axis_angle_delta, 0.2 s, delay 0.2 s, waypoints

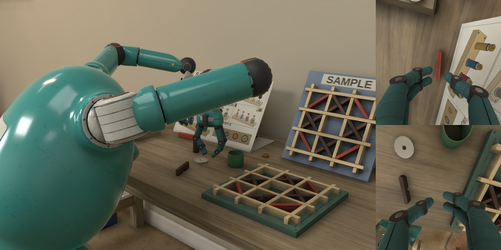R 430 14 873, 1 -2 -100, 66 -75 2, 17, tips 0 -18 145, 12 17 146, -12 17 147. L 518 420 863, 0 0 -100, 84 55 0, 23, tips 0 20 146, 12 -19 146, -12 -19 147. Base. Camera -115 -1089 1320, 37 88 -28, 92 -39 0

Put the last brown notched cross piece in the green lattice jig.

right position: 0.0 0.0 0.0; rotation: 0.49 0.81 0.32 0.1; gripper: 1.7; thumb: 0.0 0.2 -0.1; index: 0.0 0.0 0.0; middle: 0.0 -0.1 0.0
left position: 0.0 0.0 -4.7; rotation: -0.97 -0.22 -0.10 0.3; gripper: 1.5; thumb: 0.0 -0.5 -0.1; index: 0.0 0.3 -0.1; middle: 0.0 0.3 -0.1
base: 0.0 0.0 0.0
